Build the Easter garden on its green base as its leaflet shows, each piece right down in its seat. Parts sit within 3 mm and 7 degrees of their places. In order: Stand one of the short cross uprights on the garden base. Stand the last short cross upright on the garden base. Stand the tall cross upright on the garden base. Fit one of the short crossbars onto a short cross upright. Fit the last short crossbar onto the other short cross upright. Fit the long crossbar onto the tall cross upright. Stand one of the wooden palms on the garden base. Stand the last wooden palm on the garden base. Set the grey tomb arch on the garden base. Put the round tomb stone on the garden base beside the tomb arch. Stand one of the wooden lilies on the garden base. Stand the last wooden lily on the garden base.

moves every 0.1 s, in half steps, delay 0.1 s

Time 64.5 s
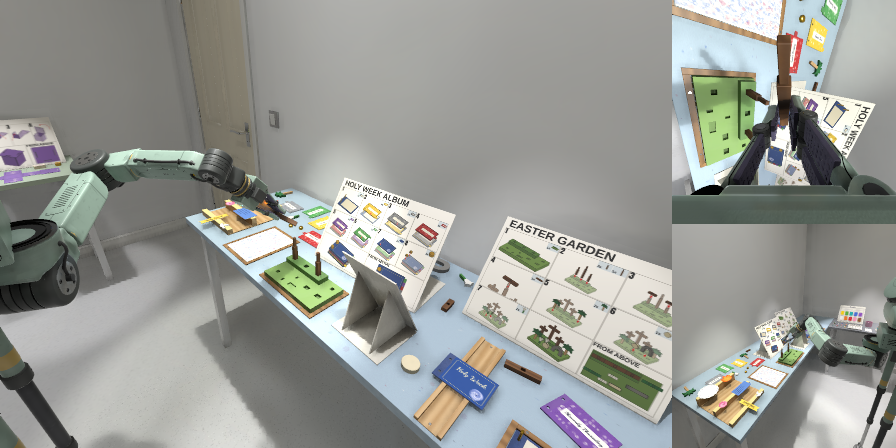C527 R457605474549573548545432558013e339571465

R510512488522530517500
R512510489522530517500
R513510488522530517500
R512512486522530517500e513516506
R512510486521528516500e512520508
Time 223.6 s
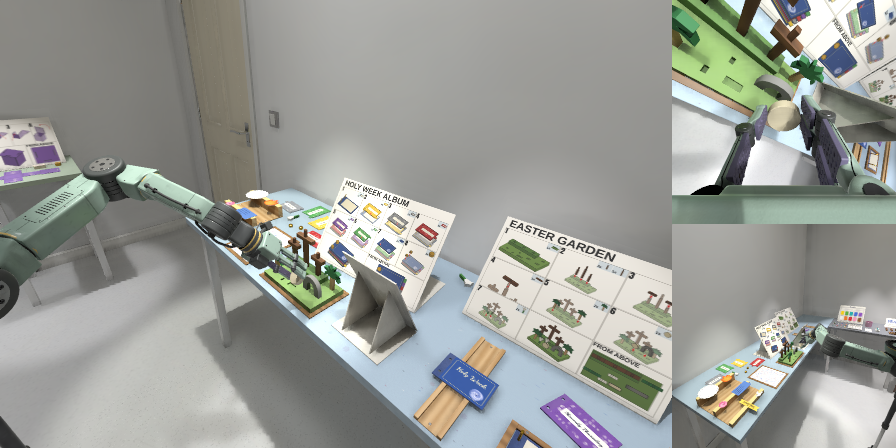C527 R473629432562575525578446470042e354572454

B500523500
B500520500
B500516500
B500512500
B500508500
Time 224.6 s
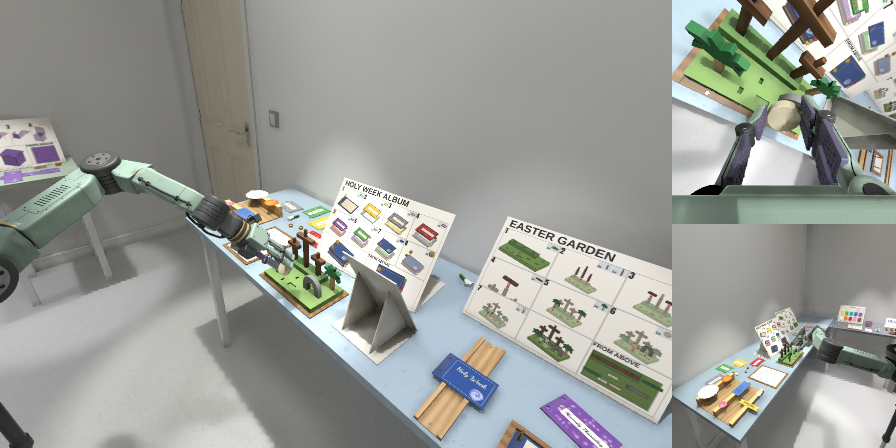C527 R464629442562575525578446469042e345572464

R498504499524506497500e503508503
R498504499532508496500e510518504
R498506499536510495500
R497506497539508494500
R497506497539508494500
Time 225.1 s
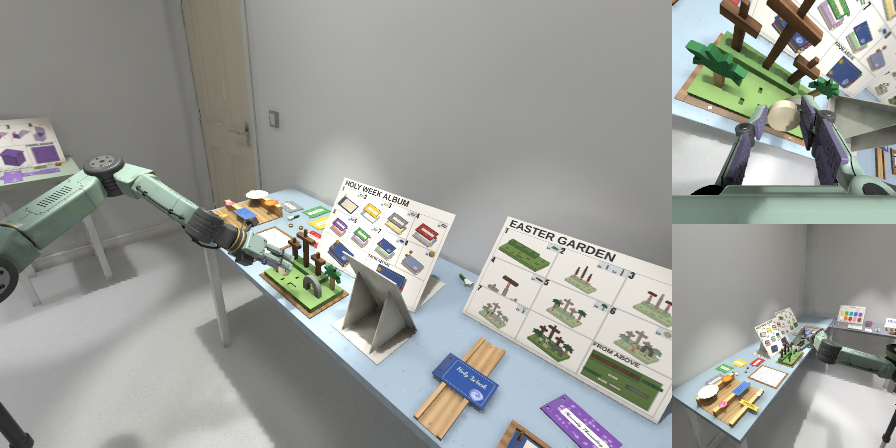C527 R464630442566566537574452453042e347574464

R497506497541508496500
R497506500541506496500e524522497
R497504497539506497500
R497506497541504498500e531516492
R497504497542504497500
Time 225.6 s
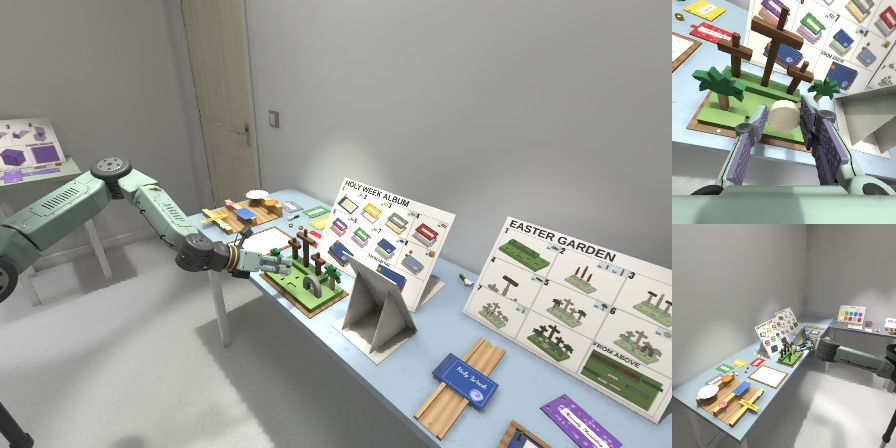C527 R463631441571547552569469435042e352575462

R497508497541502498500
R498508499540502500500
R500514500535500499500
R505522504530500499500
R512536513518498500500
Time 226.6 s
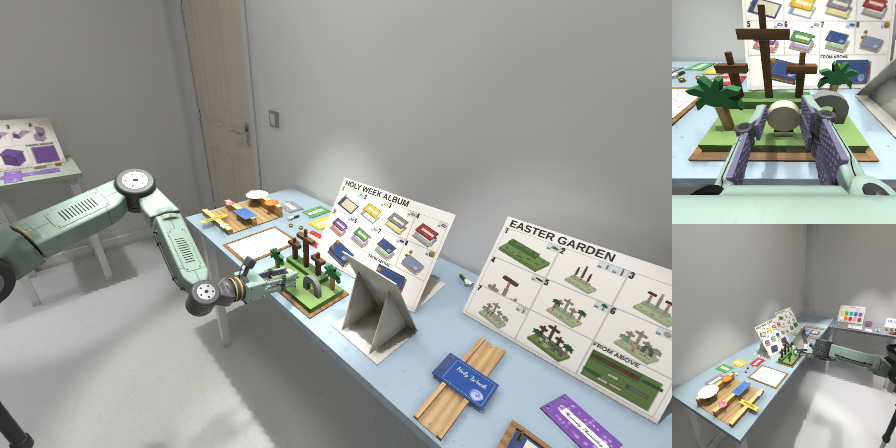C527 R467643445572520566567500426042e367582457

hold
hold
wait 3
R502504501501500498500
R502506501
R502508501501500498500
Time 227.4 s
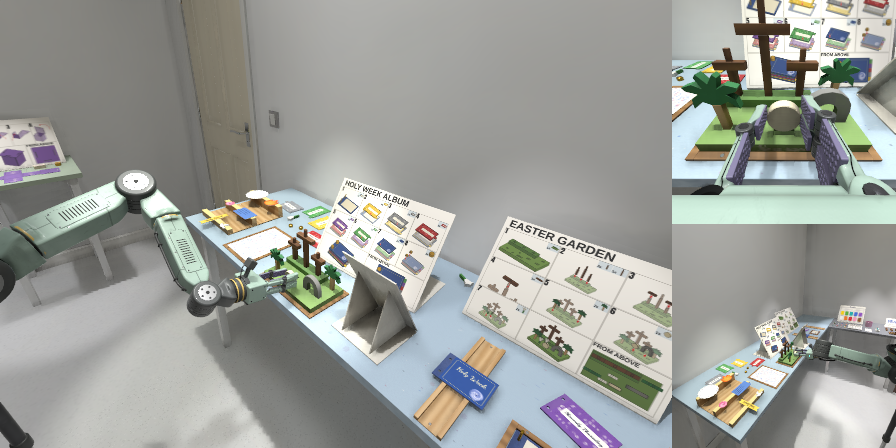C527 R467644445572520566567500426042e367584457

R500506500
R500506500e507500495
R501506498
R501506498
R500508500
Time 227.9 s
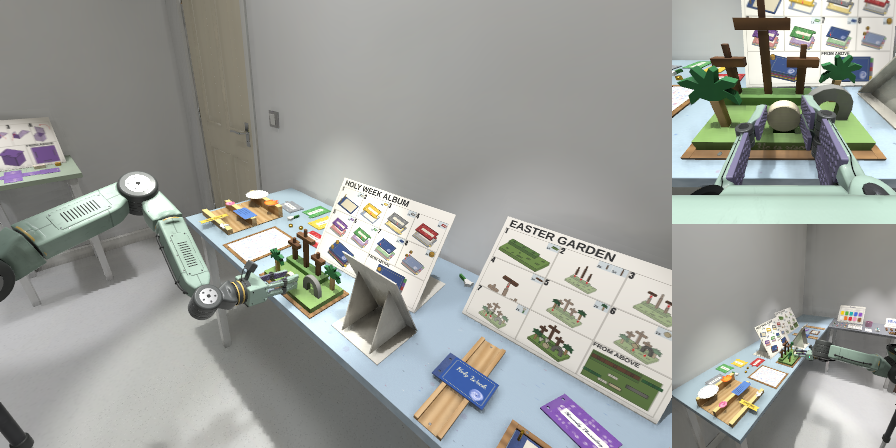C527 R467645445573519566567500426042e368584456

hold
hold
hold
R499502502
R499506502
hold
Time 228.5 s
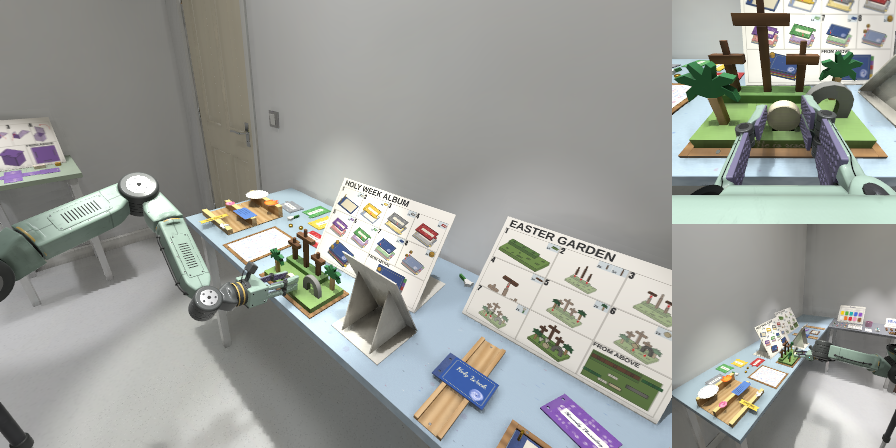C527 R467646445573519566567500426042e368585456

hold
hold
R501498498500500500510
R501500498500500500509
R500500500
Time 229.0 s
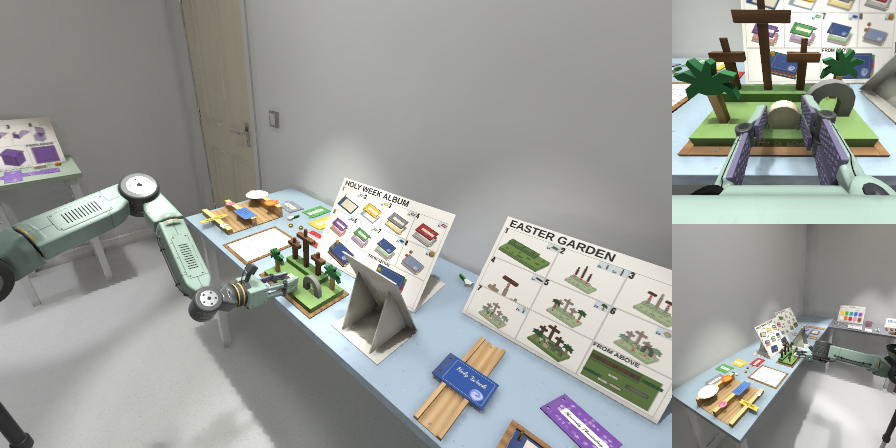C527 R467647445572519566567500426044e368585456

hold
hold
R495498496
R489494491
R479488482
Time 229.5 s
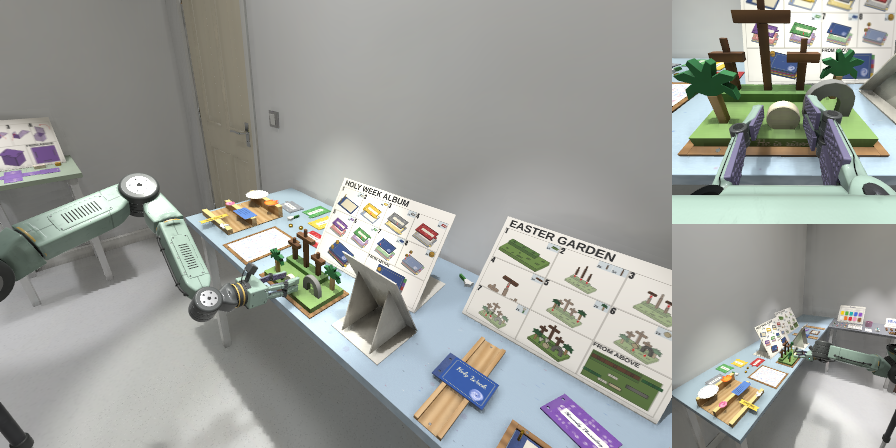C527 R466647445572519566567500426051e368585457

R471480475
R464466471
R461454474497500503500
R463450491492500509500
R463450515485502514500e429454523
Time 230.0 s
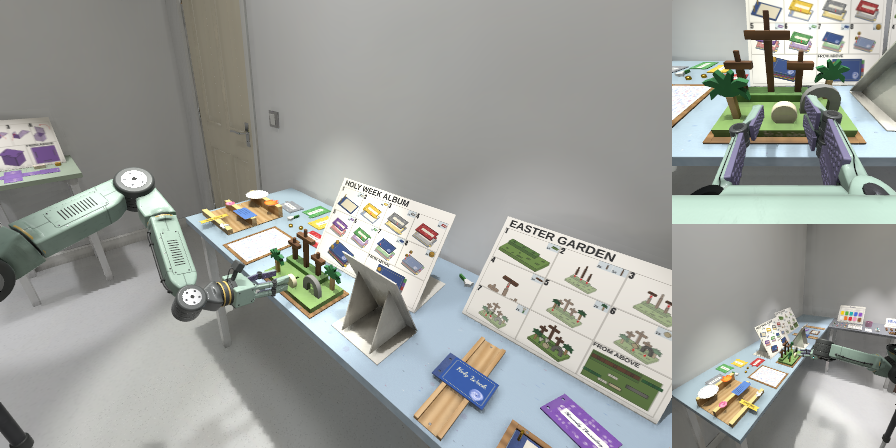C527 R459640439573520566567500426051e365580457

R468454543480502520500e398476541
R468454562476502524500e378492546
R467454569473502525500e379492536
R467454569472504526500e387496526
R468454567472504526500e407486512
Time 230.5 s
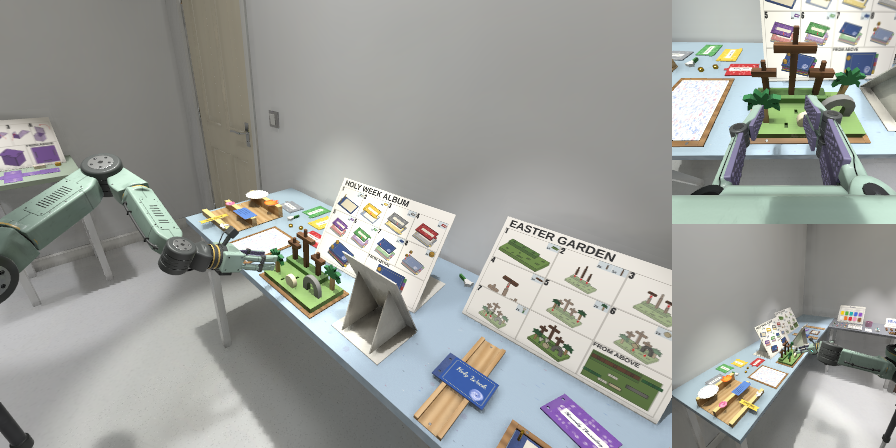C527 R449627451567547558566498425051e335573467

R469454569473504525500e421494508
R471456564475504523500e441506507
R470460559476504522500e458504503
R478470544481502518500
R485480529490502512500
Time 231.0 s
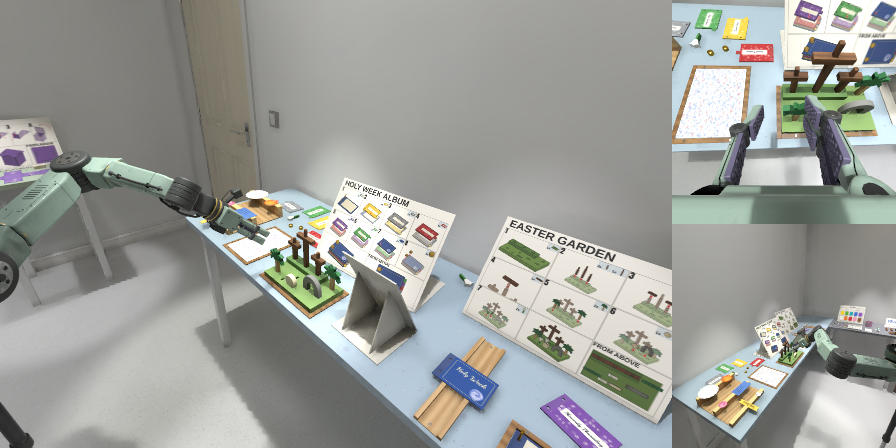C527 R442617466557570543564495423051e321573468

R495492512495502506500
hold
hold
hold
B503501500
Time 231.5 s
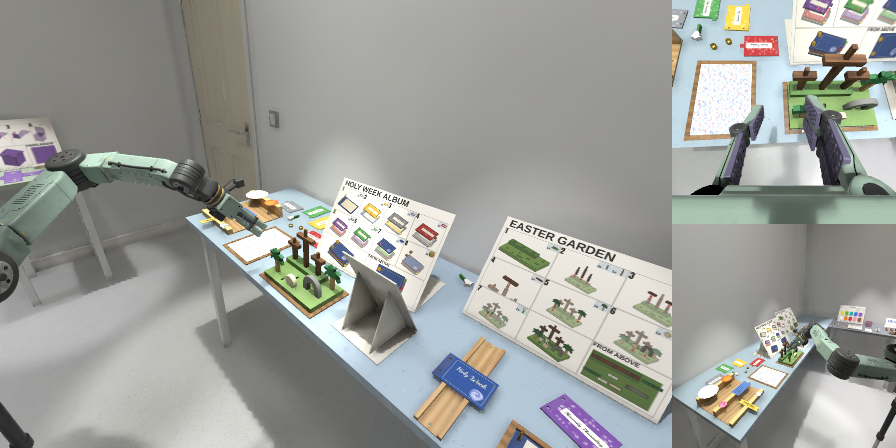C527 R440614470553576538564494423051e320572468

B511505500
B522509500
B535514500
B546518500
B554522500
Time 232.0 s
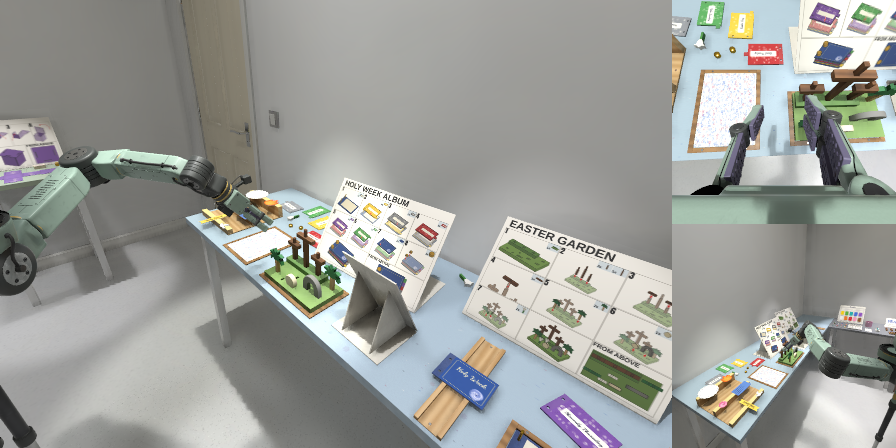C527 R446614482553575538564494423051e326572480

R500502503 B559524500
B562525500
B563525500
B560524500
B555522501
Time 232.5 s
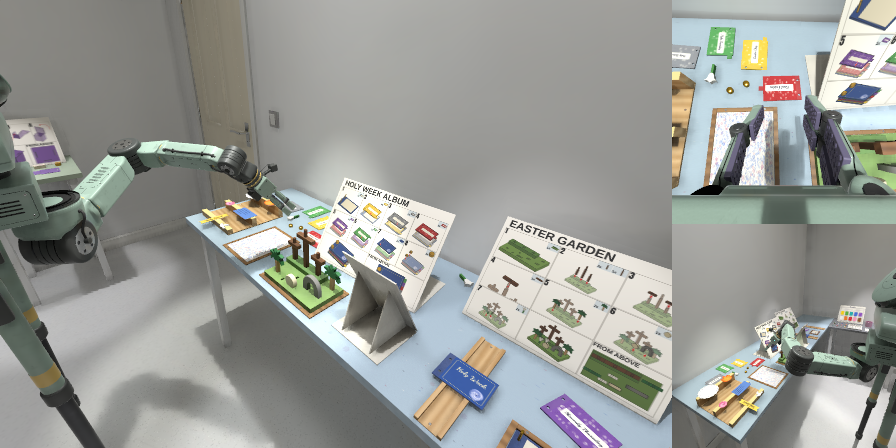C527 R461614513553576538564494423051e341572511

B548519500
B539515500
B529511500
B516506500
hold
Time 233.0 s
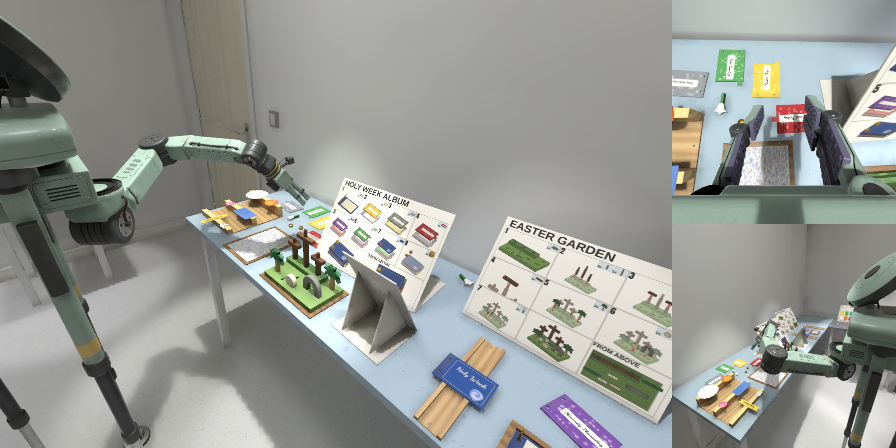C527 R470614531553576538564494423051e349572527

hold
hold
hold
hold
hold
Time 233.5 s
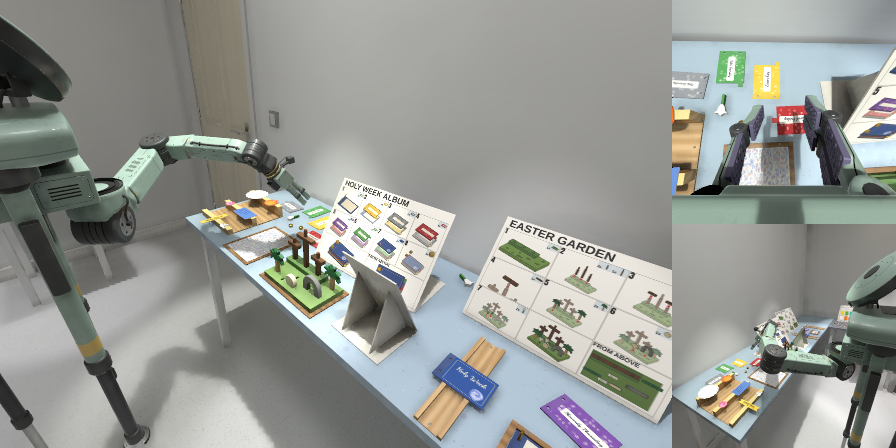C527 R470614530553576538564494423051e349572528

R495506509497500503500
R487514524495500509500
R478526544490500515500
R467534559486500522500
R460544574483500525500
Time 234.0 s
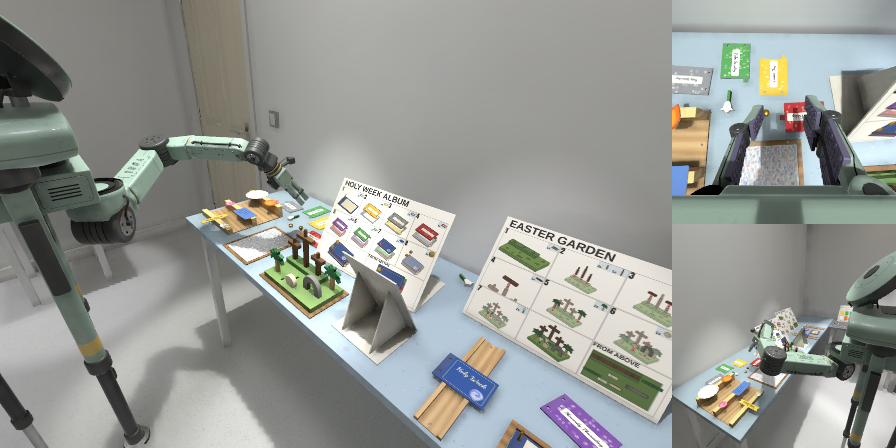C527 R465619538545583533564496423051e348575529

R460546577482500527500e505514504
R459546578482500527500
R459544575481500528500
R460546574482500527500
R464548569486500525500
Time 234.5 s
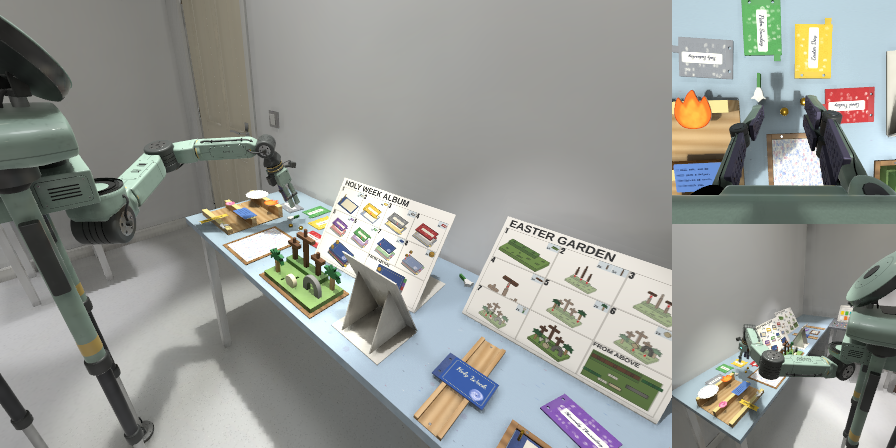C527 R456629556526595519565498424051e350579530

R474552551489500519500e527520502
R484550534492500512500e517518502
R493540515498500506500
R499528504
R503512500
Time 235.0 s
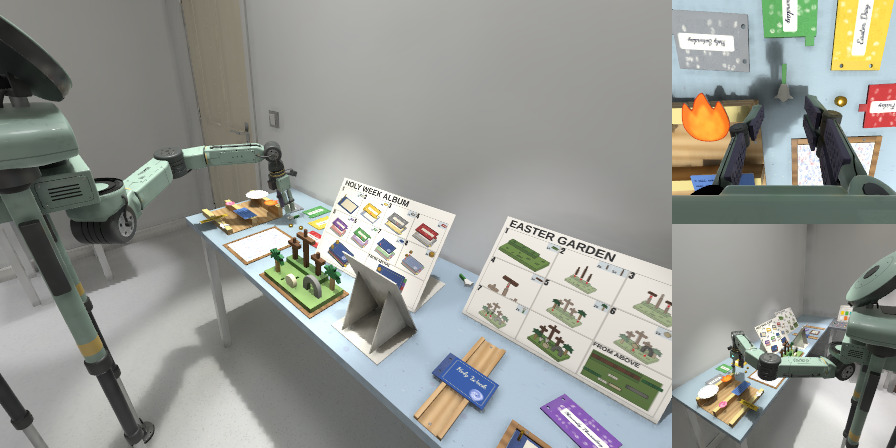C527 R451641566514598512564500423051e356585531

hold
R500500500
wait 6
R498500499
hold
hold
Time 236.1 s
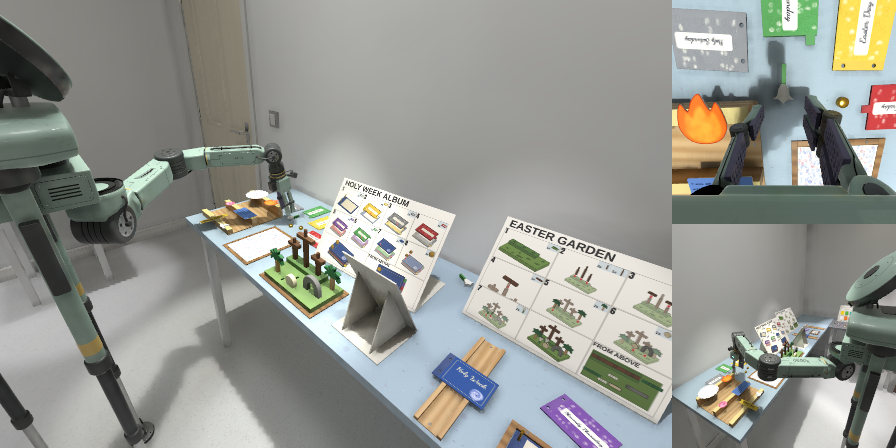C527 R451642566514598512564500424051e356585531

hold
R502516501500502500488
R500530503
R502538504500504500500
R502536504
R502532501e499514502
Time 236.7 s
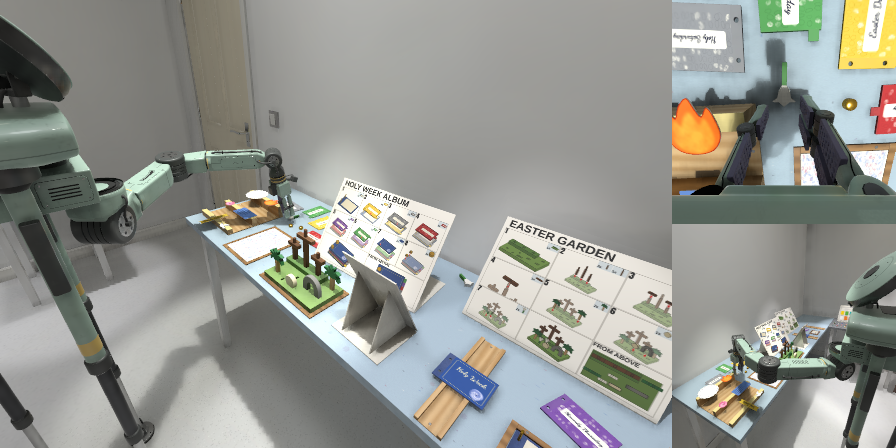C527 R451648566515598512563500422039e356589532

R500528500500502500500e497506500
R500520500
R499512502
hold
R500502500
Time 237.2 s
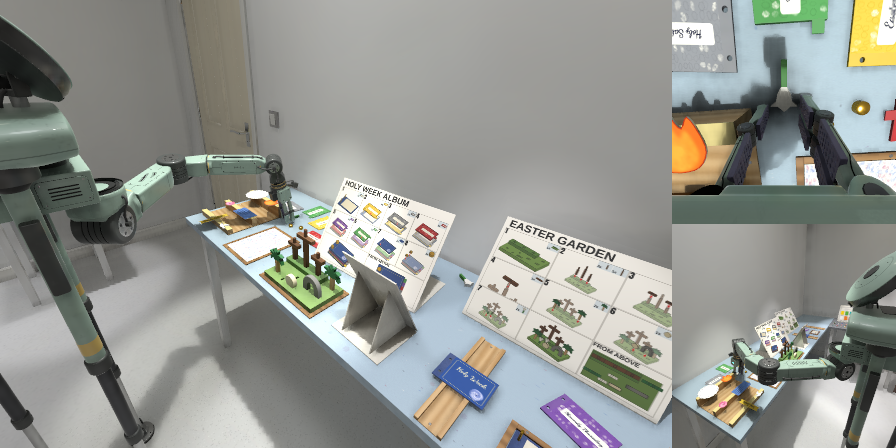C527 R451653566515598512562500422039e356591532

R500500500501500498461
hold
hold
hold
hold
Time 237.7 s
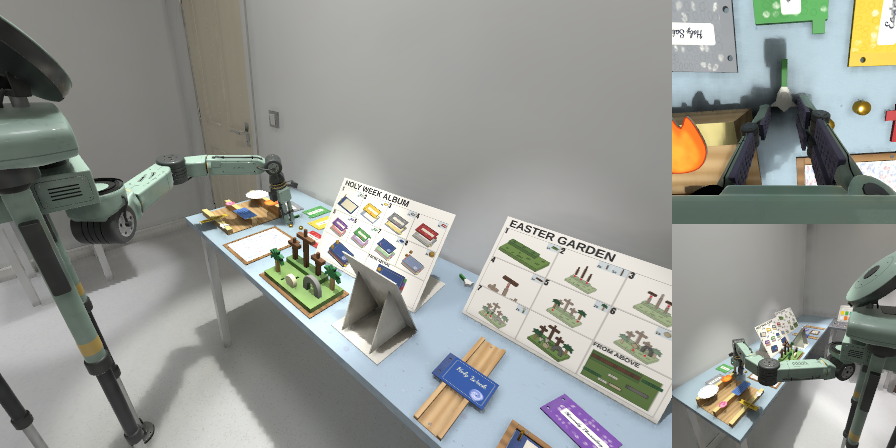C527 R451653566515598512562500422033e355591532

hold
hold
hold
R500488500
R498474499
R498450499
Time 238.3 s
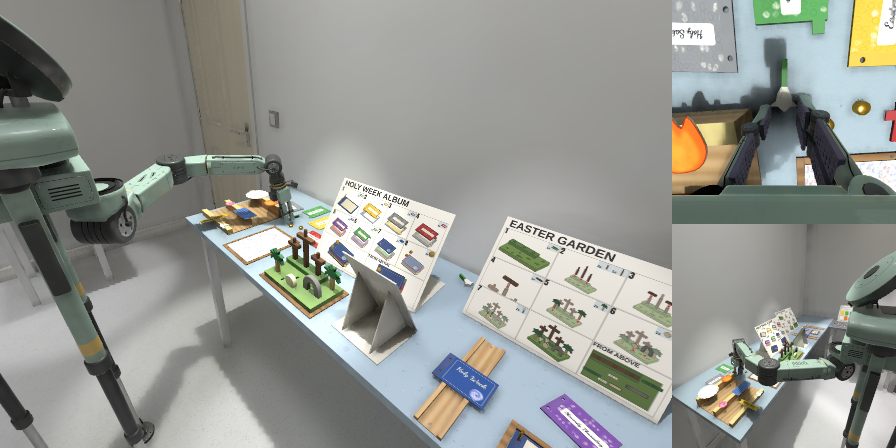C527 R451653566515598512562500422032e355591532

R497434497499498502500
R496426499500494500500e500462494
R494430498500490497500e492460493
R493446499502482494500
R493460499502472491500
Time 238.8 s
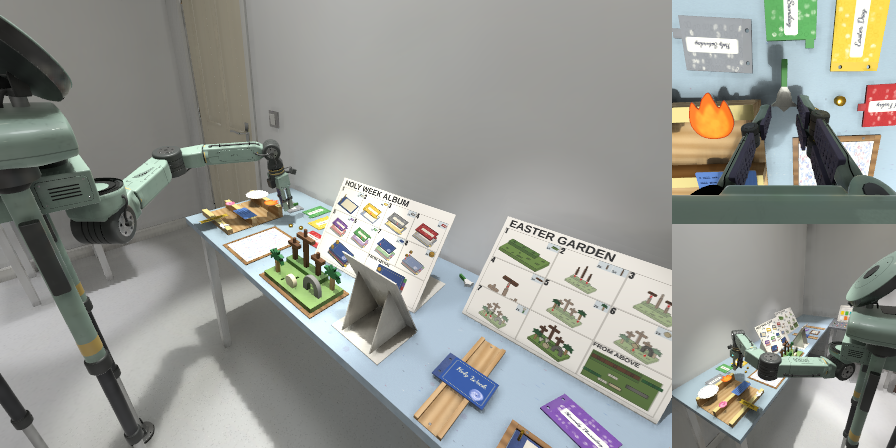C527 R450635566516598513566499425032e354581531

R493470502503464487500
R492474501503462487500
R490476502505462485500e470480495
R490474502503464484500e473478495
R490474502500464484500
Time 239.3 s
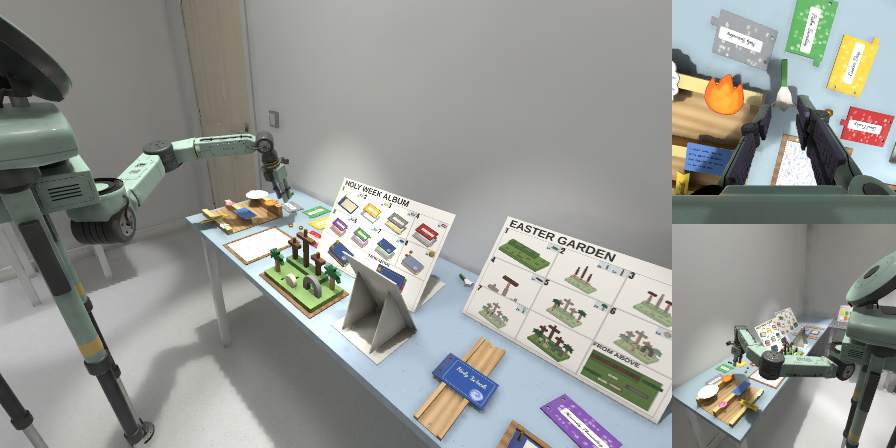C527 R448628566521595522584494447032e348578530

R492474501502462483500
R492476501502464483500
R492474501502464483500
R490474502500464482500e477484493
R492476503500464482500e475484492
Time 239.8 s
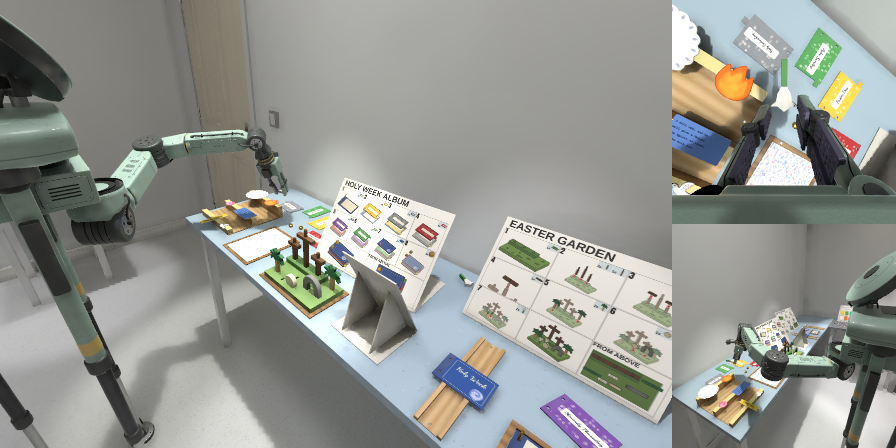C527 R446621566526591531595481476032e342575529

R490476502500466479500e474488493
R492474501500466479500e474490493
R492474501498466477500e477490493
R492474501498466477500
R490474502498466477500
